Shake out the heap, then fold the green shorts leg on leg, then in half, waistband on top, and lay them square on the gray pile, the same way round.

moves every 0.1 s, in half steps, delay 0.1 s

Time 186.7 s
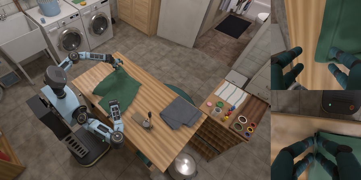C555 R457827409499600499421500561000t519492632i519508633m481505633r481490633e470759335 L458814553538584540442555440049t519533631i519467631m481468631r481533631e365750513

L470452472477462497500
L460460461475458498500
L450462448475456498500
L441468437475456498500
L432472428474454496500
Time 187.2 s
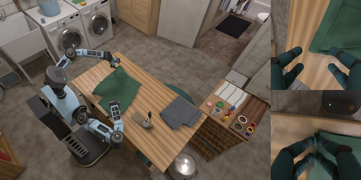C555 R457827409499600499421500561000t519492632i519508633m481505633r481490633e470759335 L451805546530589535461545420049t519533631i519467631m481468631r481533631e361743514

L428476423472454497500
L423480418473454499500e450464505
L424482416471456500500e452468504
L425486418473456499500e453472504
L428490419473456499500e453478504
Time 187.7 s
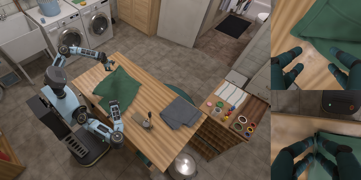C555 R457827409499600500421500561000t519492632i519508633m481505633r481490633e470759335 L436801530522594527490530405049t519533631i519467631m481468631r481533631e350735516

L434494422473454499500
L439496429476454500500
L445500433478452501500
L446502434482450504500
L449506435485450505500
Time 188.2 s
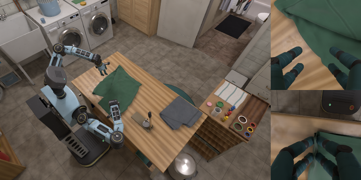C555 R457827409499600499421500561000t519492632i519508633m481505633r481490633e470759335 L424800515516597518522514403049t519533631i519467631m481468631r481533631e341731516

L451508436486450504500
L451512436486450504500
L452514438486450504500e493486494
L452516438486450504500
L455520439486450504500
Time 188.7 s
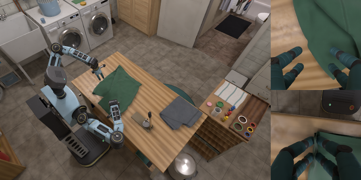C555 R457827409499600499421500561000t519492632i519508633m481505632r481490633e470759335 L413802501508599513557506418049t519533631i519467631m481468631r481533631e338728515

L455522439486450504500
L456526441486450504500
L456528441488452503500
L458530442488452503500
L463530447488456503500
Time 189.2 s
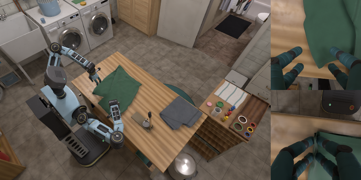C555 R457827409499600499421500561000t519492632i519508633m481505632r481490633e470759335 L404807489503600506581501442049t519533631i519467631m481468631r481533631e337727515

L469526455488462503500e505496496
L475522465492470501500e505496496
L481516473495478502500
L488510483496486502500
hold
